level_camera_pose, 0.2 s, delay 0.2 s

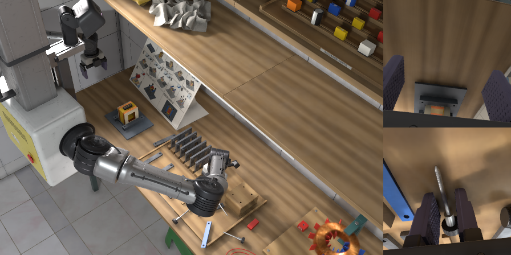R 134 1521 1039, -9 99 -8, 63 0 -77, 22. L -411 1395 1597, 0 100 0, 77 0 63, 94. Base. Camera 1544, 3 74 67, 100 -3 0
R534880510491599492563500423022 L397849649500600500577500563094 B500500500

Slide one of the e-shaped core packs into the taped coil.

R529873508492599494563500423022 L405849642500600500586500551054
